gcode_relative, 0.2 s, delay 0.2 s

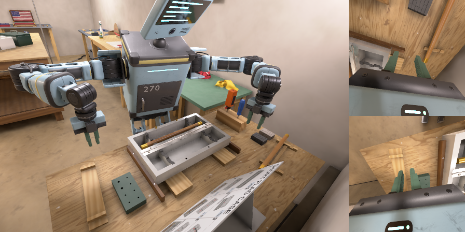R 363 -382 158, 1 0 -100, -20 98 0, 17. L 512 338 176, 0 -1 -100, 95 30 0, 44. Base. Camera 969 -333 643, -75 38 -54, 41 91 6

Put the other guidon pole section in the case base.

T2 G91 G1 X22.8 Y39.9 Z5.5 A0.1 B-0.2 C0.4 S44.0
